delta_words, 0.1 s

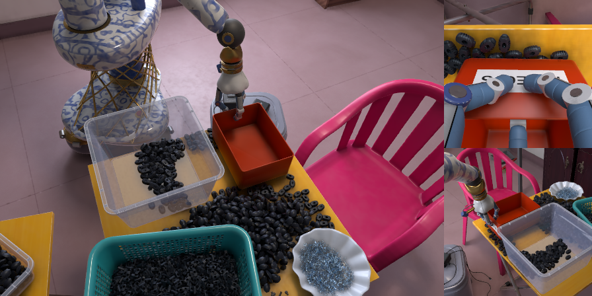R 67 749 723, 10 97 -21, 99 -12 -10, 14, tips 0 -14 146, 13 8 147, -13 8 147. Camera 827, 3 79 62, 100 -4 0

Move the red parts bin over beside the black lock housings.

R right 0 close 8t500504500i496497500m504497500
